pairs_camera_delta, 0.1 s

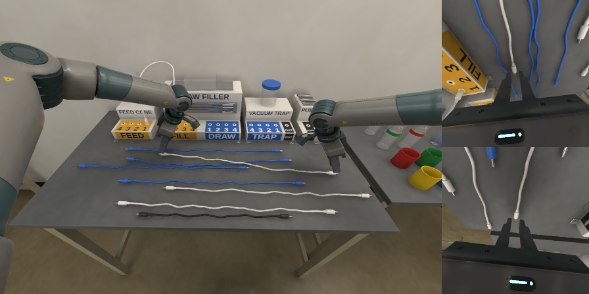R 436 74 676, 50 66 56, 10 -68 72, 22. L -246 3 753, -42 63 65, -10 68 -72, 22. Base. Camera 568, 0 -73 -69

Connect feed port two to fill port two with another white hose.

R: position x=+3 y=+18 z=+19 | L: position x=-1 y=+18 z=+19 rotation rx=+0.0 ry=+0.0 rz=+0.1
